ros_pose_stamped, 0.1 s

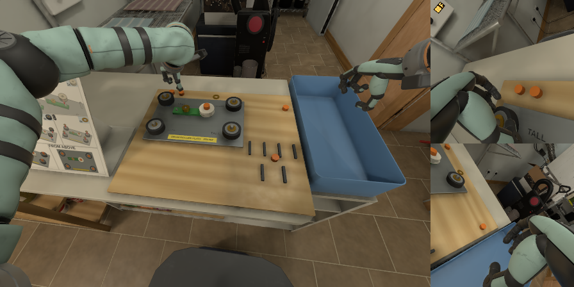R 527 -253 184, 0 0 -100, 94 34 0, 22, tips 13 16 90, 14 63 91, 5 37 62. L 671 229 85, -1 1 -100, -60 -80 0, 23, tips 14 -15 91, 14 -64 91, 5 -36 62. Base. Head 7 42. Camera 195 10 446, 56 9 -82, 12 -99 -3
right_pose: {position: {x: 0.5270, y: -0.2534, z: 0.1842}, orientation: {x: -0.575, y: -0.818, z: -0.001, w: 0.001}}
right_gripper: {position: 0.0216}
right_thumb: {thumb_x: 0.0133, thumb_y: 0.0156, thumb_z: 0.0905}
right_index: {index_x: 0.0138, index_y: 0.0630, index_z: 0.0914}
right_middle: {middle_x: 0.0051, middle_y: 0.0366, middle_z: 0.0624}
left_pose: {position: {x: 0.6715, y: 0.2291, z: 0.0850}, orientation: {x: -0.948, y: 0.317, z: 0.006, w: 0.004}}
left_gripper: {position: 0.0231}
left_thumb: {thumb_x: 0.0137, thumb_y: -0.0146, thumb_z: 0.0906}
left_index: {index_x: 0.0139, index_y: -0.0641, index_z: 0.0912}
left_middle: {middle_x: 0.0053, middle_y: -0.0364, middle_z: 0.0619}
base: {forward: 0.0000, left: 0.0000, turn_left: 0.000}
head: {pan: 0.127, tilt: 0.730}

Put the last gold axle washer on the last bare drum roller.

right_pose: {position: {x: 0.5271, y: -0.2534, z: 0.1841}, orientation: {x: -0.575, y: -0.818, z: -0.001, w: 0.001}}
right_gripper: {position: 0.0215}
right_thumb: {thumb_x: 0.0133, thumb_y: 0.0159, thumb_z: 0.0905}
right_index: {index_x: 0.0139, index_y: 0.0631, index_z: 0.0914}
right_middle: {middle_x: 0.0051, middle_y: 0.0367, middle_z: 0.0620}
left_pose: {position: {x: 0.6820, y: 0.2124, z: 0.0833}, orientation: {x: -0.901, y: 0.434, z: 0.004, w: 0.001}}
left_gripper: {position: 0.0238}
left_thumb: {thumb_x: 0.0137, thumb_y: -0.0140, thumb_z: 0.0907}
left_index: {index_x: 0.0139, index_y: -0.0645, index_z: 0.0913}
left_middle: {middle_x: 0.0053, middle_y: -0.0366, middle_z: 0.0624}
